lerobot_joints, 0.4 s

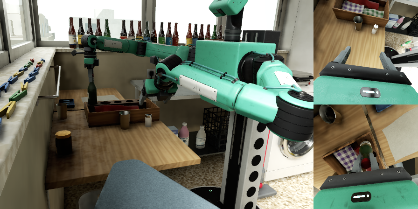R joints 99 60 -91 85 -86 96 -137, 632 -450 191, 0 0 -100, -31 -95 0, 24. L joints 78 54 -72 122 109 -60 -30, 475 87 198, -4 -71 -71, -100 6 0, 89. Torso joints 591. Camera 828 925 450, -38 -88 -28, -92 39 3
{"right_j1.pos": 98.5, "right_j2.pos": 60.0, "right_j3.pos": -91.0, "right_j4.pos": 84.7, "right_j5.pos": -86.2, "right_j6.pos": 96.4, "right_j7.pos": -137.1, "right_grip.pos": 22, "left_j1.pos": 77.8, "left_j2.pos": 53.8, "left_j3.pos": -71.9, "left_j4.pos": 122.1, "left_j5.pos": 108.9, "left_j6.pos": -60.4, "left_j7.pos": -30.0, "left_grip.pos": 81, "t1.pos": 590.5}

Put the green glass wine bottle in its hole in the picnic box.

{"right_j1.pos": 97.4, "right_j2.pos": 60.3, "right_j3.pos": -92.8, "right_j4.pos": 85.0, "right_j5.pos": -86.5, "right_j6.pos": 93.7, "right_j7.pos": -137.2, "right_grip.pos": 0, "left_j1.pos": 77.8, "left_j2.pos": 53.7, "left_j3.pos": -72.0, "left_j4.pos": 122.0, "left_j5.pos": 108.8, "left_j6.pos": -60.4, "left_j7.pos": -30.1, "left_grip.pos": 81, "t1.pos": 591.1}
